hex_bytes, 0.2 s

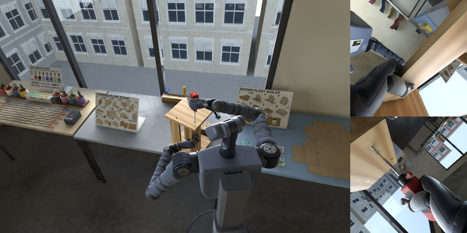R 38 926 1176, -25 9 96, -92 27 -27, 0, tips 23 33 125, 21 47 113, 5 33 94, -8 32 94, -27 43 104. L 51 1224 1126, 55 -25 80, -82 -1 57, 11, tips 16 -33 124, 22 -59 125, 4 -59 125, -13 -59 121, -27 -58 109. Base. Camera 2225, -5 67 74, 100 8 0

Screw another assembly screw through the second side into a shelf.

810806802800800800FFF800800800800800800800800800800800800800800800800800800800800800FFF800800800800800800800800800800800800800800800800800800
